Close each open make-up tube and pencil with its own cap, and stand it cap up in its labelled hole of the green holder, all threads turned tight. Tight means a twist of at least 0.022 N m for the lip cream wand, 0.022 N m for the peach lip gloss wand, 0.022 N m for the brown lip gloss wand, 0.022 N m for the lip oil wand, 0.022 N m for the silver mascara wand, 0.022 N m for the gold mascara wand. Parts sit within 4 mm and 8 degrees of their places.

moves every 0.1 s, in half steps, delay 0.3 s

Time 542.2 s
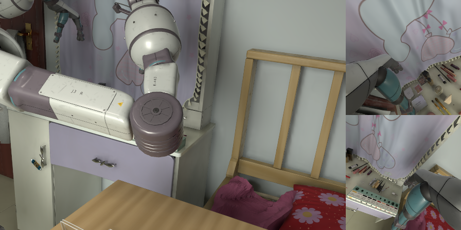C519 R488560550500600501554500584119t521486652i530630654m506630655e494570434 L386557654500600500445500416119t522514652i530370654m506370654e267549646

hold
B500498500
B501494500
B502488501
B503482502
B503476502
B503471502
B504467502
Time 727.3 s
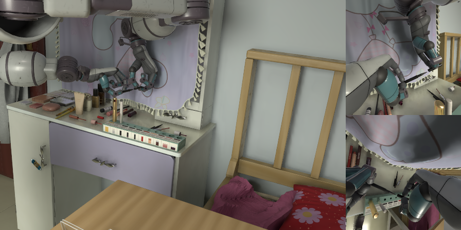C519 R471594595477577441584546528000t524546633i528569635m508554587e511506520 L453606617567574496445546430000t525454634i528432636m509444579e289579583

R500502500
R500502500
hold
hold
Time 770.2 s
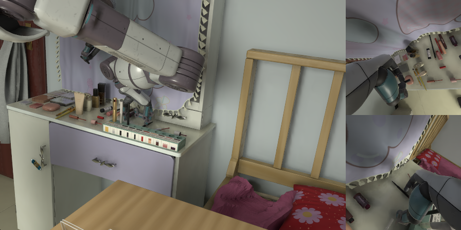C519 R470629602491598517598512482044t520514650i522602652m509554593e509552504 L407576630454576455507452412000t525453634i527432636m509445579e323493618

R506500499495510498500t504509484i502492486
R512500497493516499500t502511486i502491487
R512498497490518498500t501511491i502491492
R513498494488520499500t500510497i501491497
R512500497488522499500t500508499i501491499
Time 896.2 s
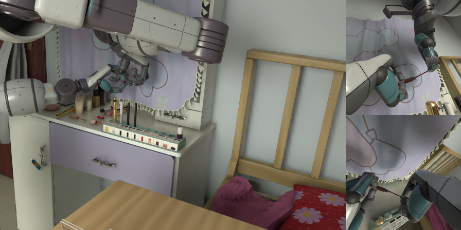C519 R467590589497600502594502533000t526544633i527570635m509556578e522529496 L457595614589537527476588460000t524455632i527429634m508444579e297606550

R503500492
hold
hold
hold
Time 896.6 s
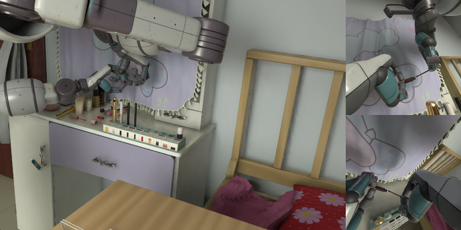C519 R467589589497600502594502533000t526544633i527570635m509556578e523529495 L457595614589537527476588460000t524455632i527429634m508444579e297606550

R500500500501498502500
R503502501503494503500
R506504499504488505500
R509506500504484505500
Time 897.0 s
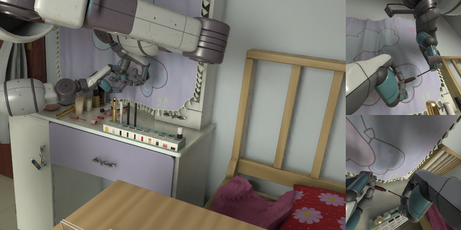C519 R467589588496600502594502533000t526544633i527570635m509556578e523529494 L457595614589537527476588460000t524455632i527429634m508444579e297606550

R510506502507484506500
R508506503507484506500
R505506502504488505500
R502502504503494503500
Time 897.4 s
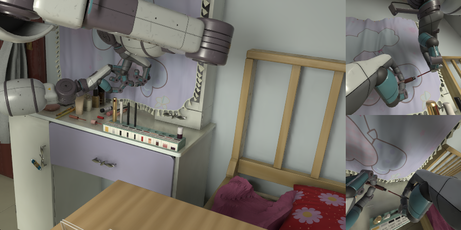C519 R468590588494600504592504540000t526544633i527570635m509556578e525529490 L457595614589537527476588460000t524455632i527429634m508444579e297606550

Lt502493498i501507497
hold
hold
Rt501508497
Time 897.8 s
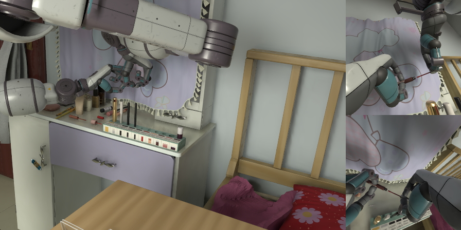C519 R469591589490599507588505547000t526544633i527570635m509556578e527529486 L457595614589537527476588460000t524455632i527429634m508444579e297606550

hold
R501500502500498500500
R500500504497496499500
R499498507
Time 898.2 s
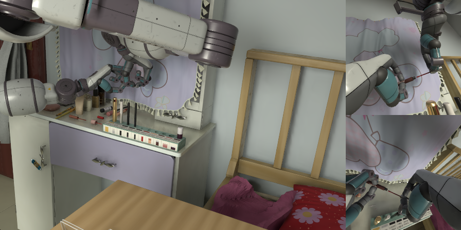C519 R469591589490599507588505547000t525544633i527570635m509556578e527529486 L457595614589537527476588460000t524455633i527430635m508444579e297606550

R497500508
R496502511
R494502511e497496512
R494502511
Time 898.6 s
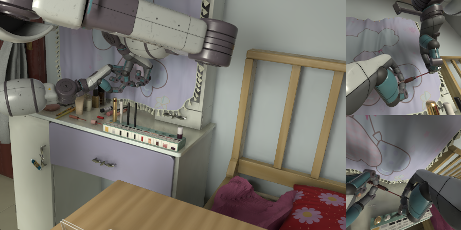C519 R469591590490599506587505549000t525544633i527570635m509556578e527529486 L457595614589537527476588460000t524455633i527430635m508444579e297606550

R493502510
R493502510
R494500511
R496502511
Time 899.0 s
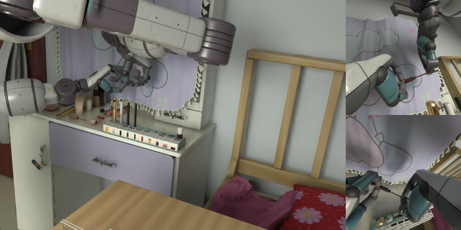C519 R468591592490599506587506549000t525544633i527570635m509556578e526529489 L457595614589537527476588460000t524455633i527430635m508444579e297606550

R495502509
R495502509
R494502511
R494502511
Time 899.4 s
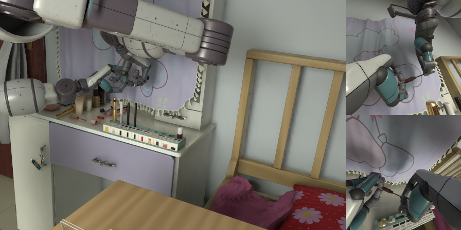C519 R467592594490599506587506549000t525544633i527570635m509556578e525529491 L457595614589537527476588460000t524455633i527430635m508444579e297606550

R493502510
R495502509
R495502509
R494502511
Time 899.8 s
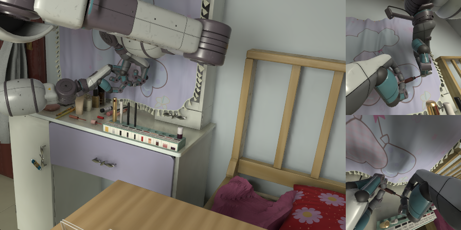C519 R466592596490599506587506549000t525544633i527570635m509556578e524530493 L457595614589537527476588460000t524455633i527430635m508444579e297606550

R494502511
R495502509
R496500506
hold
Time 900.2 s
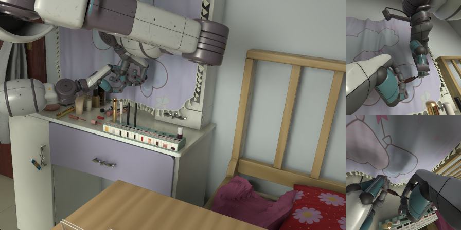C519 R465592598490599506587506549000t525544633i527570635m509556578e523530495 L457595614589537527476588460000t524455633i527430635m508444579e297606550

hold
Rt500507497i501492496
hold
hold
R499500503497500499500
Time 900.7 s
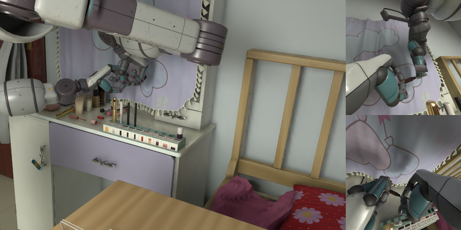C519 R464593599490599506587505549000t525544633i527570635m509556578e522531496 L457595614589537527476588460000t524455633i527430635m508444579e297606550

R500498504491500495500
R498496505489500494500
R496494506489500494500
R498496505491500495500
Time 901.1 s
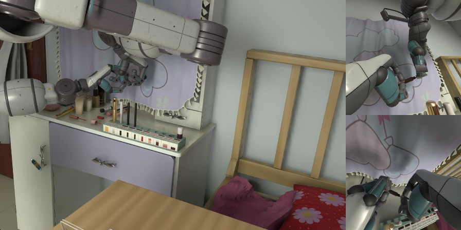C519 R464593599490599506587505549000t525544633i527570635m509556578e522531496 L457595614589537527476588460000t524455633i527430635m508444579e297606550

R499498503
R498502501
R499504498
R500506500
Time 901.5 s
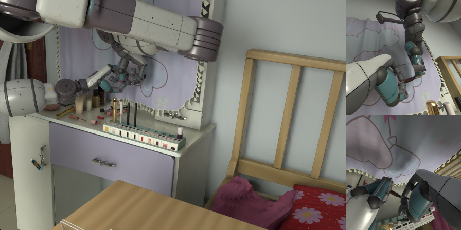C519 R464592600494600498588506548000t525544633i527570635m509556578e520529501 L457595614589537527476588460000t525455633i527430635m508444579e297606550

R500508500
R497506499
R494506496
R494504496
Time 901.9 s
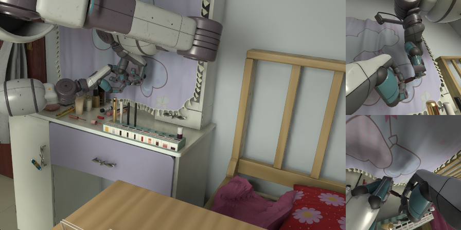C519 R464592600495600498588506548000t525544633i527570635m509556578e519529502 L457595614589537527476588460000t525455633i527430635m508444579e297606550

hold
R503500501
R509500505
R511500506
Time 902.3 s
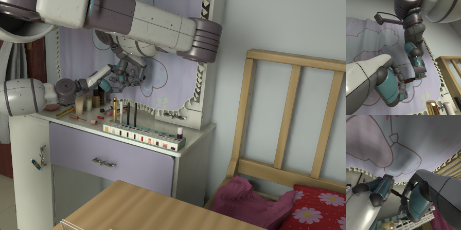C519 R463594600495600498588506548000t525544633i527570635m509556578e519530502 L457595614589537527476588460000t524455633i527430635m508444579e297606550

R507500506
R501498502503498501500
R495498498506498504500 Lt502492497i501508496
R494498496509500505500
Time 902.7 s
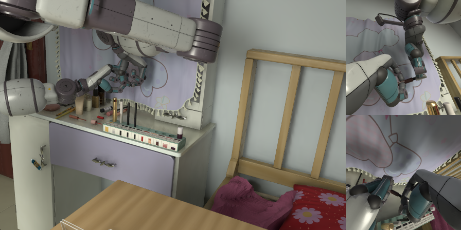C519 R464593600495600498588506548000t524544633i527570635m509556578e519530501 L457595614589537527476589460000t524455633i527430635m508444579e297606550

R497498497509500505500
R499498498509500505500
hold
R498500501
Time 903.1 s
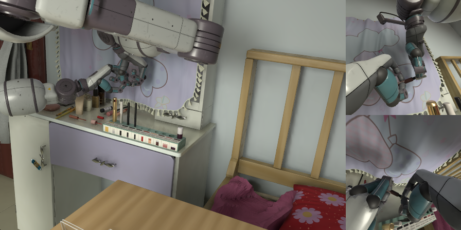C519 R464593600493600500587506549000t524544633i527570635m509556578e520531499 L457595614589537527476588460000t524455633i527430635m508444579e297606550

hold
hold
R500500500
R500500500503498501500
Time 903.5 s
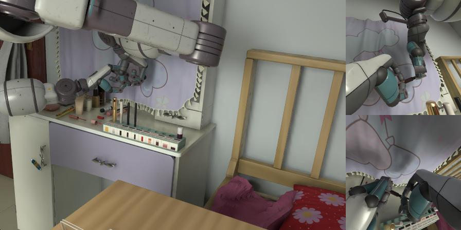C519 R464593600491599505587506549000t524544633i527570635m509556578e521532497 L457595614589537527476588460000t524455633i527430635m508444579e297606550

R502502499506498504500
R500500500509498505500
R500498500508498503500
R498496501
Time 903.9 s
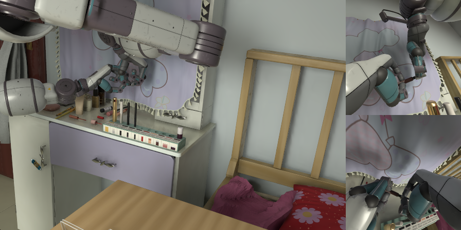C519 R464593600491599505587506549000t524544633i527570635m509556578e521532497 L457595614589537527476588460000t524455633i527430635m508444579e297606550

R498496501
R498496501501500502500
R497496499
R495498498
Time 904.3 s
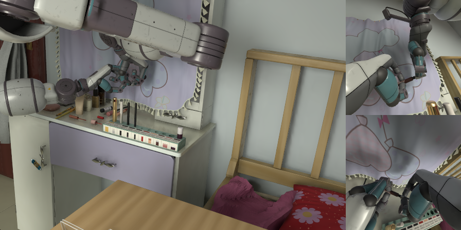C519 R464593601488599510586505550000t524544633i527570636m509556578e522533494 L457595614589537527476588460000t525455633i527430635m508444579e297606550

R494500496
hold
hold
R504498505
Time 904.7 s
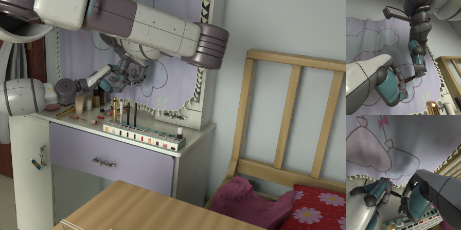C519 R463592600487599510586506550000t525544633i527570636m509556578e523533494 L457595614589537527476588460000t525455633i527430635m508444579e297606550

R510498507
R509498505
Rt501508497i502491495
R497502499497500497500
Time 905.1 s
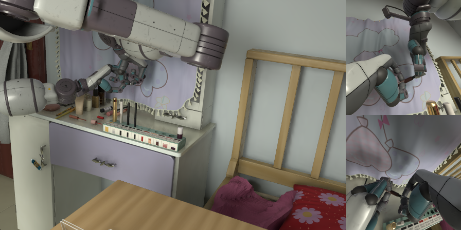C519 R463592600487599510586506550000t525544633i527570636m509556578e522533494 L457595614589537527476588460000t525455633i527430635m508444579e297606550

R495504498494502496500
R495504498491502495500
R499504498491502495500
hold
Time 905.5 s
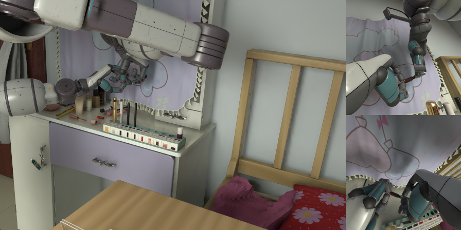C519 R464592601488599510586506550000t524544633i527570635m509556578e522533494 L457595614589537527476588460000t525455633i527430635m508444579e297606550

hold
R500500500
hold
hold
